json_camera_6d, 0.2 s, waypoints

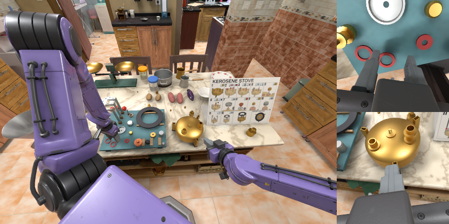R 185 143 589, -27 -21 94, 95 -25 21, 0. L -306 151 693, 0 66 75, 92 30 -26, 42. Base. Head 31 49. Camera 701, 0 -66 -75
{"right": {"position": [0.185, 0.143, 0.589], "rotation": [-0.188, -0.946, -0.263, 0.946, -0.246, 0.212], "gripper": 0.000}, "left": {"position": [-0.306, 0.151, 0.693], "rotation": [0.392, -0.693, 0.605, 0.920, 0.297, -0.256], "gripper": 0.042}, "base": [0.000, 0.000, 0.000], "head": [0.541, 0.855]}

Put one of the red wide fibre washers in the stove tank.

{"right": {"position": [0.184, 0.142, 0.589], "rotation": [-0.188, -0.947, -0.262, 0.946, -0.246, 0.212], "gripper": 0.000}, "left": {"position": [-0.315, 0.154, 0.683], "rotation": [-0.051, -0.752, 0.657, 0.999, -0.037, 0.035], "gripper": 0.042}, "base": [0.000, 0.000, 0.000], "head": [0.539, 0.855]}
